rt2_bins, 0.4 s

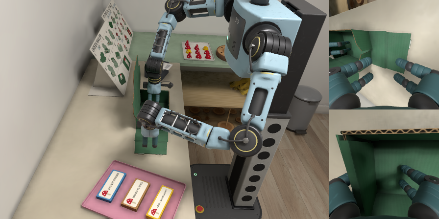R 412 -138 779, 0 -8 -100, 1 100 -8, 65, tips 19 -41 126, 19 41 126, -19 41 126, -19 -41 126. L 417 171 844, -1 -51 -86, 1 86 -51, 43, tips 18 29 115, 19 -30 117, -19 -30 116, -19 28 115. Base. Camera 403 960 1558, -3 -80 -60, -100 1 5

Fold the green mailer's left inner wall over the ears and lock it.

0 128 128 123 128 128 128 106 128 128 128 128 128 128 128 128 128 128 128 128 128 136 120 116 128 129 190 128 126 126 128 132 125 128 132 125 128 125 125 128 128 128
